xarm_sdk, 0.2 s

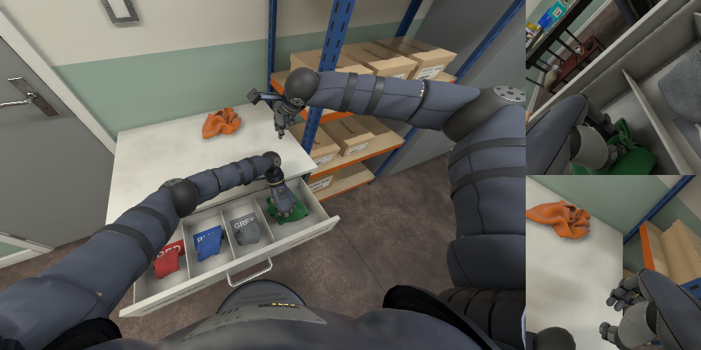R 598 -105 982, 0 0 -100, 100 1 0, 24, tips 15 27 124, 21 66 125, 4 67 125, -13 67 121, -28 68 110. L 426 -99 715, 0 -4 -100, 94 35 -1, 4, tips 14 -31 125, 21 -50 126, 4 -51 127, -13 -48 123, -28 -49 110. Base. Head -5 52. Camera 125 -7 1356, 61 -5 -79, -9 -100 0
right.set_servo_cartesian([597.9, -105.0, 981.9, -179.8, -0.1, 90.5])
right.set_gripper_position(216)
right.move_thumb(15.3, 27.0, 124.2)
right.move_index(21.0, 66.1, 125.3)
right.move_middle(4.0, 66.5, 125.2)
right.move_ring(-12.7, 66.9, 121.3)
right.move_little(-27.6, 68.3, 109.5)
left.set_servo_cartesian([426.1, -98.5, 715.1, -179.2, 2.1, 110.6])
left.set_gripper_position(39)
left.move_thumb(14.4, -31.2, 125.3)
left.move_index(21.2, -50.4, 125.7)
left.move_middle(3.9, -50.6, 126.7)
left.move_ring(-13.3, -48.3, 122.5)
left.move_little(-27.7, -49.0, 109.6)
base.move(0.0, 0.0, 0.0)
head.move(-5.0, 52.0)

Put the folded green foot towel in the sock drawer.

right.set_servo_cartesian([598.0, -104.9, 981.8, -179.8, -0.1, 90.5])
right.set_gripper_position(214)
right.move_index(21.0, 66.0, 125.3)
right.move_middle(4.0, 66.4, 125.1)
right.move_ring(-12.7, 67.0, 121.3)
right.move_little(-27.9, 67.7, 109.4)
left.set_servo_cartesian([426.2, -98.6, 715.0, -179.3, 2.0, 110.6])
left.set_gripper_position(0)
left.move_thumb(16.4, -46.6, 118.8)
left.move_index(20.8, -51.4, 123.7)
left.move_middle(3.9, -57.1, 124.7)
left.move_ring(-13.7, -61.4, 123.5)
left.move_little(-30.2, -63.0, 111.1)
base.move(-0.1, 0.0, 0.0)
head.move(-4.9, 52.0)
